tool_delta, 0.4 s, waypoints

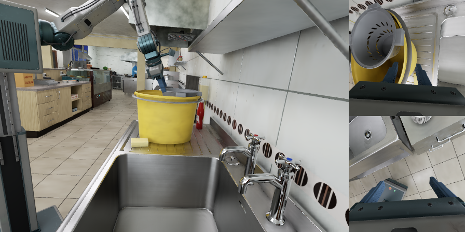R -427 201 157, 25 96 13, -27 20 -94, 110. L -45 73 875, 35 85 38, 3 40 -92, 42. Camera 1283, 2 24 97, 100 -7 0

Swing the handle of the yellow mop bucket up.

R500500500500500500500 L489500539500498500500
